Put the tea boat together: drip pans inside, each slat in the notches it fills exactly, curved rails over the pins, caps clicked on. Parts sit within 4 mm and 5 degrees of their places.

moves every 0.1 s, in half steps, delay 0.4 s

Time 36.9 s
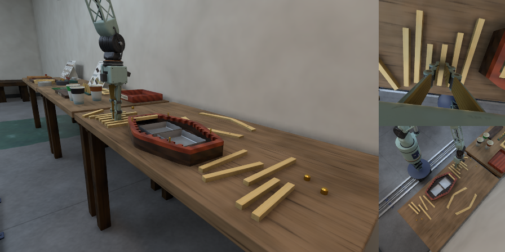C517 R413569513500600500566500425016e389380464

R555428463498502502500
R576448452498504502500
R590470444
R593484440498504500500
R595496440498504498500
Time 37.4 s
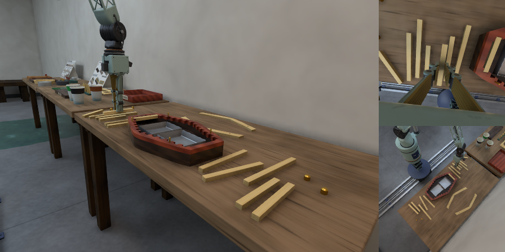C517 R417555510501600501565500424016e388372456

R595502440498504496500
R588504445498504496500
R576508452
R561512461498502496500
R544516472
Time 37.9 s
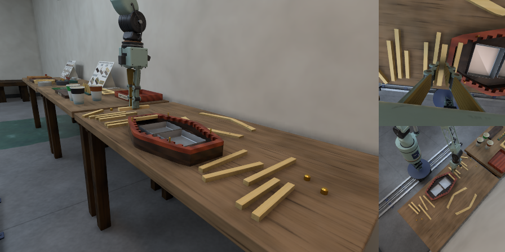C517 R442549494499600501562502422016e402366442

R523518486
R506516496
R500510500
R498504500
hold
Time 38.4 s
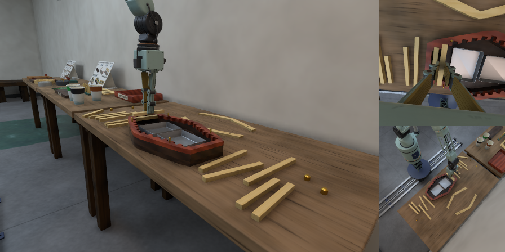C517 R459552484499600501561501421016e414369435

hold
hold
R500508500
R500514500
R500518500
R500516500
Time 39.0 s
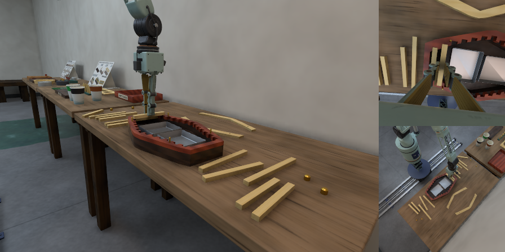C517 R459554483500600500561500421016e414370436

R500514500
R500512500
hold
hold
hold
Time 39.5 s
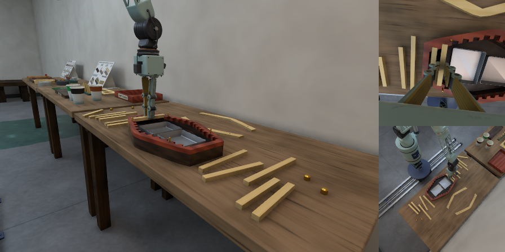C517 R459557483500600500561500421016e416373438

R500500500500500500514
R500500500500500500503
hold
hold
hold
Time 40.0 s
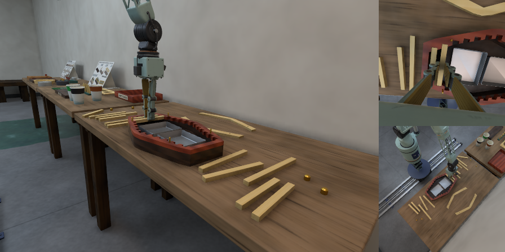C517 R459559483500600500561500421016e416374438

hold
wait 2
R502488496
R509476487
R529472461
R549478436500500502506
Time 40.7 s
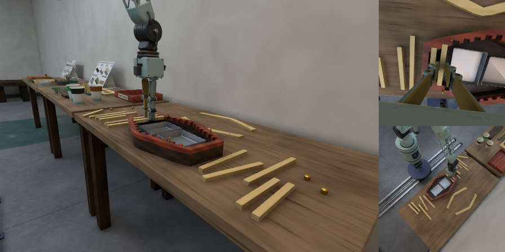C517 R459559483500600500561500421020e416374438

R561486417500498502500
R565490412
R567494410498498500500
R567496410498498498500
R565498410498498498500
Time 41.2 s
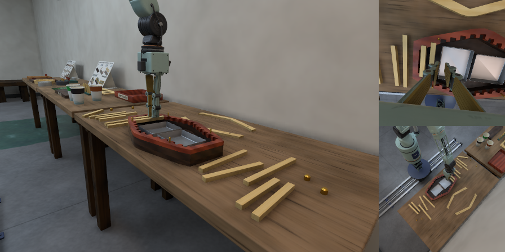C517 R466553473500600500561500421020e419370431

R565498410498498498500
R567498410
R567498410496498498500
R567500410
R567500412498498498500
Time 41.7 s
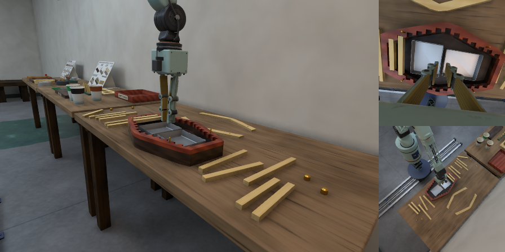C517 R484552449499600501563501422026e430368414

R567500410498498498500
R567500410
R567502412498498496500
R565502410
R567502410496498498500
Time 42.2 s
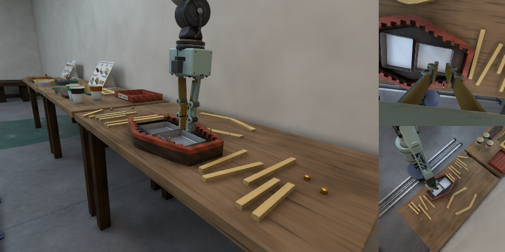C517 R502552424499600501564502424026e441369398

R567502410496498498500
R567502410498498498500
R567502410498498496500
R567506412498498496500
R567508412
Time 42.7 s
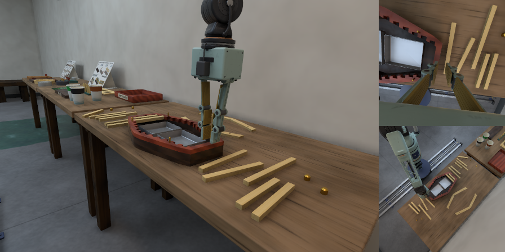C517 R520552400499600501566502425026e451373382

R567510410498498498500
R565514412
R560518421498498496500
R553524431
R538530449
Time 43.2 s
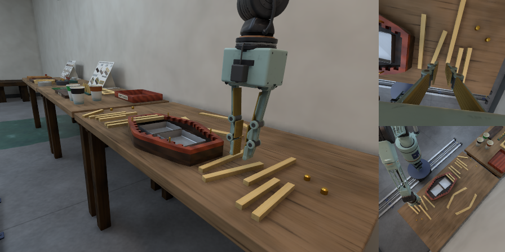C517 R538553375499600501567502426026e460380366

R525534466
R513528485
R504520498
hold
R498504502
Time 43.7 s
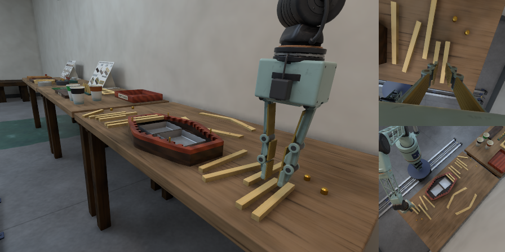C517 R552559357499600501568502427026e468391353

hold
hold
hold
R500508500500498500500
R500520500
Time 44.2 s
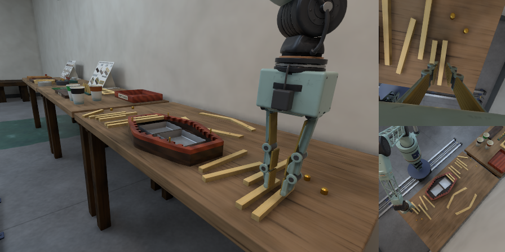C517 R552563356500600500568500427026e470394352

R500528500
R500526500
R500520500
R500512500
hold
hold
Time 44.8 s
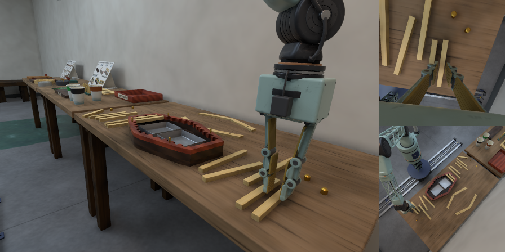C517 R552566356500600500569500428026e472396353

R500500500500500500474
hold
hold
hold
hold
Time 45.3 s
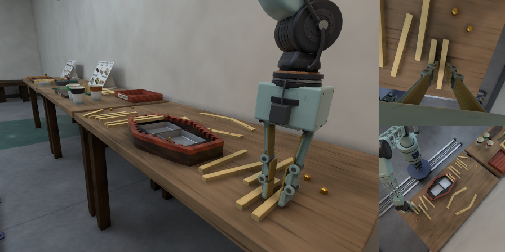C517 R552569356500600500569500428026e473398353

hold
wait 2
R500484500
R498466502
R487442517
R473430536
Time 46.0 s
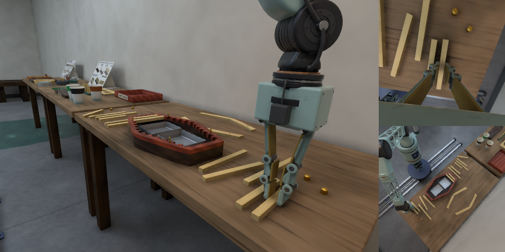C517 R552569356500600500569500428016e473398353

R457432558498502502500
R446446575
R439464583500502504500
R435472588500502504500
R435480590
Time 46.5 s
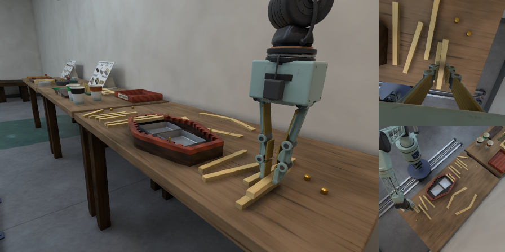C517 R548556361501600500569499427016e467389355

R435486590500502504500
R435490590
R433494590502502504500
R433498590502502504500
R433500590502502504500
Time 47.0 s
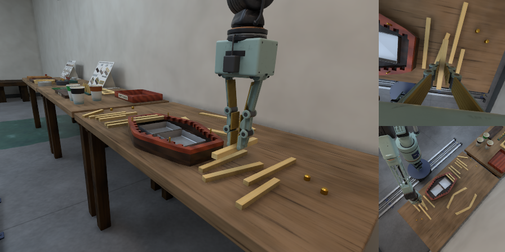C517 R532548384501600499567498426016e455375369

R435502592502502504500
R435500592502502504500
R433500592502502502500
R433500592502502502500
R433502590502502502500
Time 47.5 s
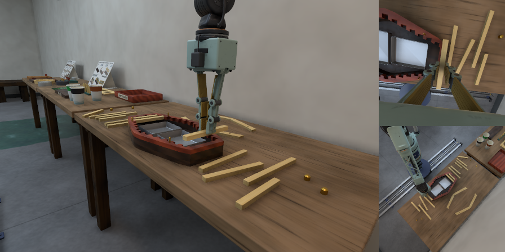C517 R514546408501600499565498424016e446369384

R433502590504502504500
R433502590504502504500
R435502592502502502500
R435502592502502502500
R433504592502502502500
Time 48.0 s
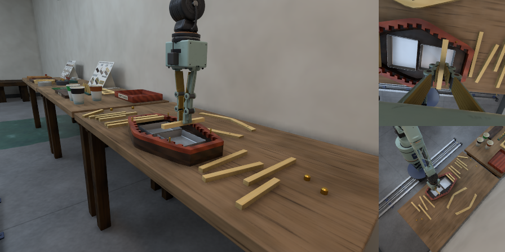C517 R496546432501600499564498423016e436366400

R433506590502502502500
R435508588502502504500
R442510581502502504500
R450512570504502502500
R460518555
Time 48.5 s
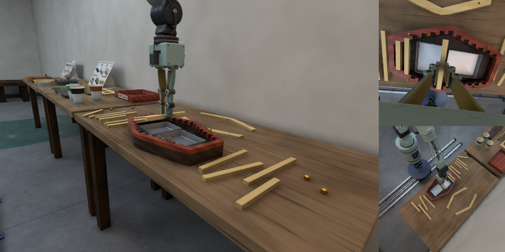C517 R478547457501600499562498422016e426365416

R473524538
R488524519
R496518504
R500508498
hold
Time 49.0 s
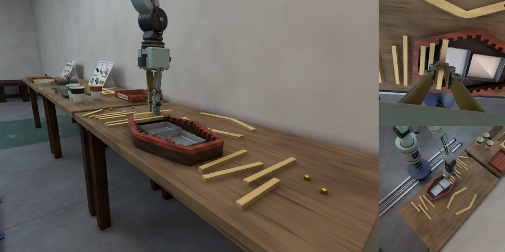C517 R465551476501600499561499421016e417368430

R500502500
hold
hold
hold
R500506500
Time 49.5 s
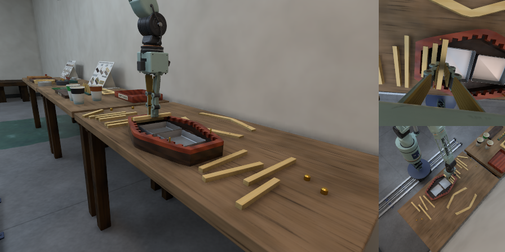C517 R464554477500600500561500421016e418370432

R500512500
R500518500
R500518500
R500514500
R500510500
hold
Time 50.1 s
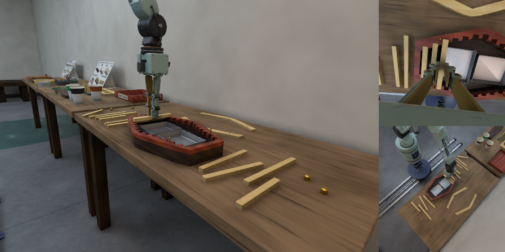C517 R464555477500600500561500421016e419371433

hold
hold
R500500500500500500515
R500500500500500500503
hold
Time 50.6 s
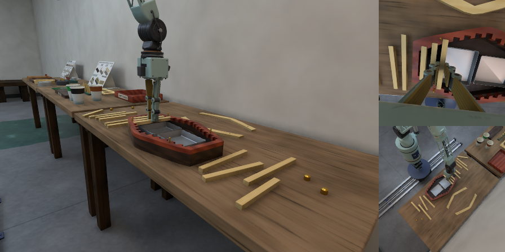C517 R464559477500600500561500421016e420373434

hold
hold
hold
hold
hold
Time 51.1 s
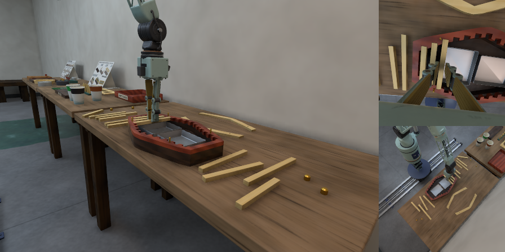C517 R464559477500600500561500421020e420373434

R498488502
R491476509
R466472529
R442478549498498500504
R425486562
R421490567500498500500
R419494569
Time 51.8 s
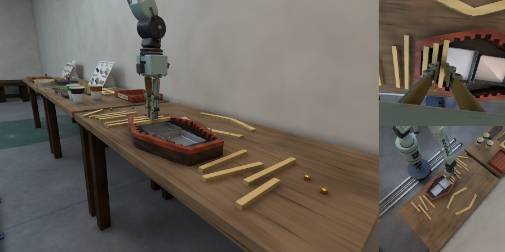C517 R462555479500600500561500421020e419371434

R419496569502498502500
R419498569500496502500
R419498569
R417500569502498504500
R417502567502498504500
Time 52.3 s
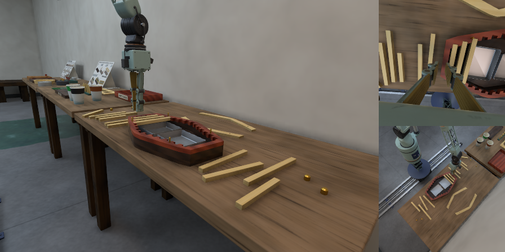C517 R442552496501600499562499421024e404369443

R419504569502496502500
R419506569
R419510567
R421514567502498504500
R429520560
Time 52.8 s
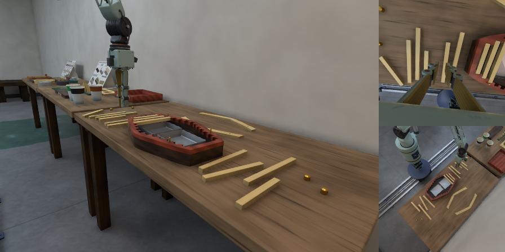C517 R419552515501600499564499423024e389370454

R440524551504498502500
R457530536504498502500
R476534520
R491530509
R498518502
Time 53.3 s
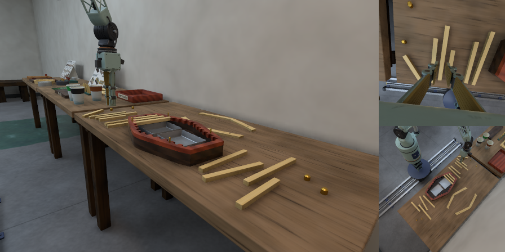C517 R399556532501600498566498424024e375376466

R502508500
hold
hold
hold
R500512500
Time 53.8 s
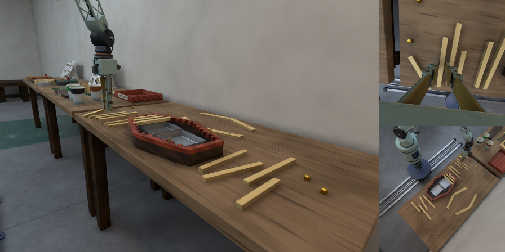C517 R394562537500600499566499425024e372382472

R500522500
R500528500
R500524500
R500518502
R500512500
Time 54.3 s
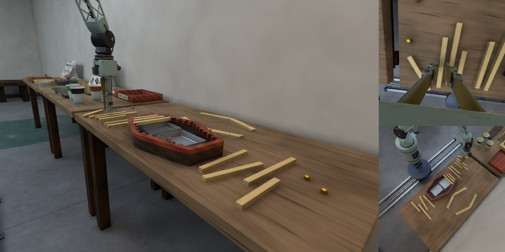C517 R394564536500600500566500425024e373382472

hold
R500502500
hold
R500500500500500500476
hold
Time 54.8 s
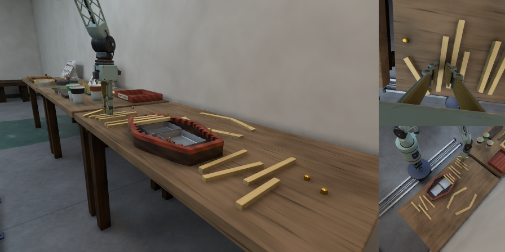C517 R394569537500600500566500425024e374386475

hold
hold
hold
hold
hold
hold
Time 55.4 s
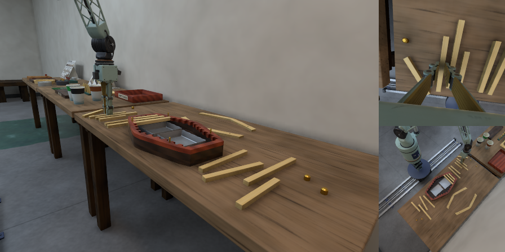C517 R394569537500600500566500425017e374386475

R500486500
R502466498
R511438489
R524420478
R545420460
R562432447498502502500
R575450436
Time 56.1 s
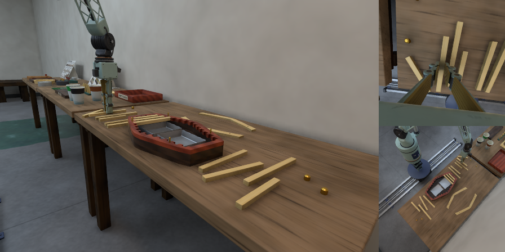C517 R394565536500600500566500425016e373384473

R581464431496504500500
R584478429
R584484427
R584490427498502498500
R584496427498504498500
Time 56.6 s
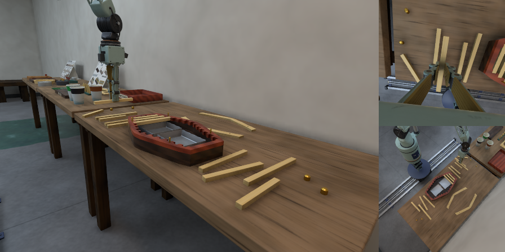C517 R409546523499600502565502424016e379369458

R586498427
R586502425
R584504425498502496500
R584506427498504496500
R584508427
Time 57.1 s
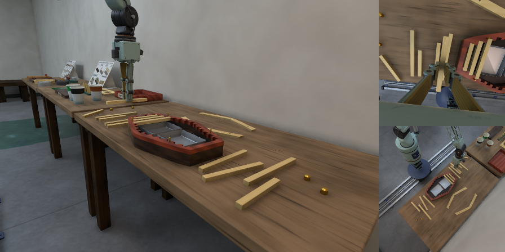C517 R432543503499600501563502423016e393364445

R584512427498502498500
R577518433498502498500
R567522442
R549530458498502496500
R532534473498502496500
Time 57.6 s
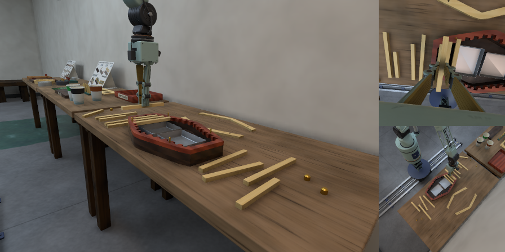C517 R455544483499600501562501421016e408363433

R515530489
R504522498
hold
R500504502
hold
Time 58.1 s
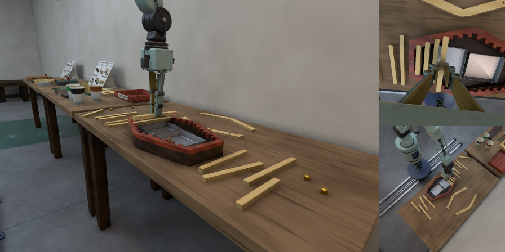C517 R468552471499600501561501420016e420368427

hold
R500502500
R500506500
R500510500
R500514500
R500516500
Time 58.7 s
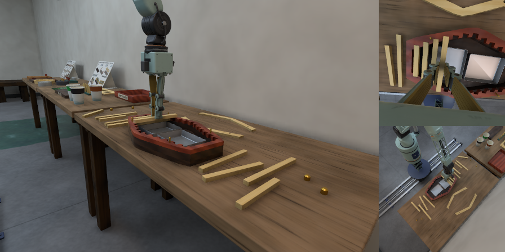C517 R469554471500600500561500420016e421370428

R500516500
R500512500
R502508500500500500500
hold
hold
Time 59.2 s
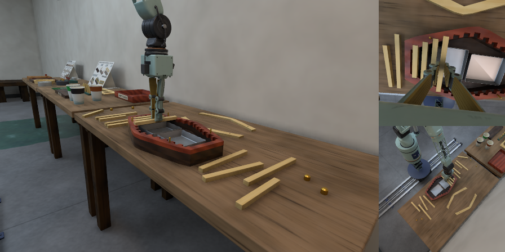C517 R469557471500600500561500420016e423372429

hold
R500500500500500500514
R500500500500500500503
hold
hold
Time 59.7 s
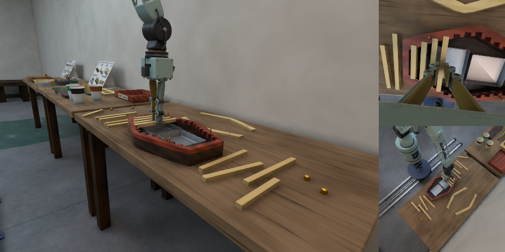C517 R469559471500600500561500420016e424373430

hold
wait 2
R500486500
R506470496
R530454477
R557452459500498500508
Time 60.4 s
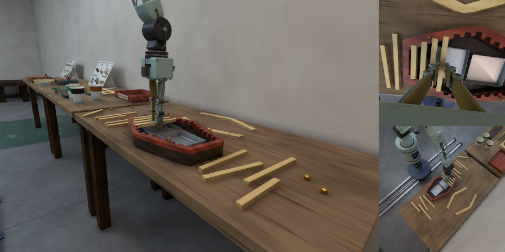C517 R469559471500600500561500420020e424373430

R576462446
R585474437498498502500
R591486434498498500500
R591492432
R591494434500498498500
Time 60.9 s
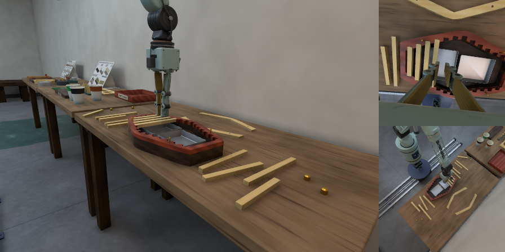C517 R477549465500600500561500421020e424368424

R593498434
R591502432498498498500
R589504434
R591508434498498496500
R591512434
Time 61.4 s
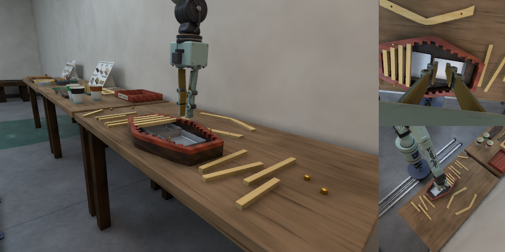C517 R502545447499600501563502422028e436370410

R591520434500498496500
R587526437500498496500
R576538444
R560548455498498496500
R542554470
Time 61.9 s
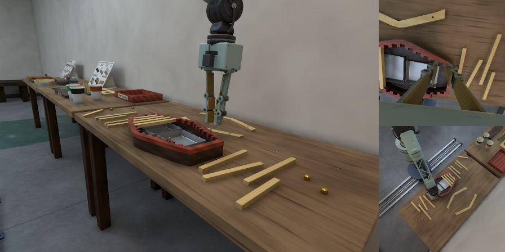C517 R526547429498600500564502423028e449378398

R521550486
R508538495
R502524500
R498510500500500496500
R498504502
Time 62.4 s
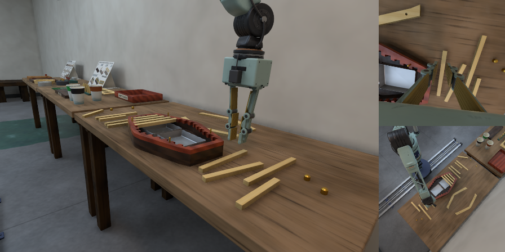C517 R543558416498600500565502424028e462392390

hold
hold
hold
hold
R500510500
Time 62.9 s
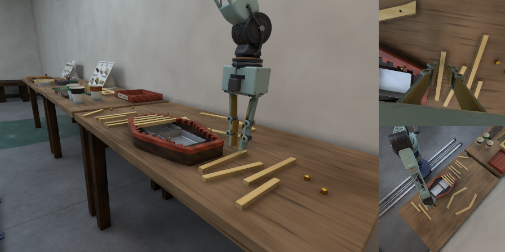C517 R543563416500600500565500424028e464395390

R500520498
R500528500
R500526500
R502518500
R502510500
R500504500
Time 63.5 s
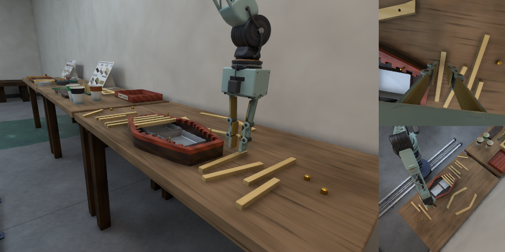C517 R543565416500600500565500424028e465396391

hold
hold
R500500500500500500472
hold
hold
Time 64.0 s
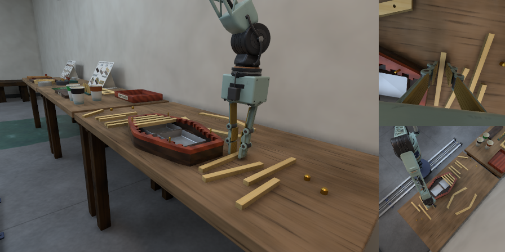C517 R543569416500600500565500424028e467399391

hold
hold
hold
hold
hold
